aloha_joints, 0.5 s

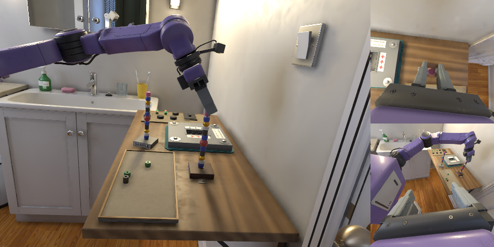R joints 125 61 99 108 131 83 -74, 365 -85 1278, -6 86 -50, 95 21 25, 94. L joints 118 49 67 60 68 83 4, 693 468 1065, 49 17 -85, 32 -95 0, 26. Torso joints 685. Camera 820 -150 1216, -29 91 -31, 94 33 9
[2.062, 0.864, 1.165, 1.041, 1.189, 1.447, 0.071, 0.28, 2.174, 1.063, 1.734, 1.878, 2.288, 1.455, -1.291, 1.00, 0.685]

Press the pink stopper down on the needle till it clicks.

[2.055, 0.869, 1.165, 1.048, 1.188, 1.436, 0.079, 0.00, 2.173, 1.062, 1.734, 1.878, 2.288, 1.455, -1.291, 1.00, 0.685]
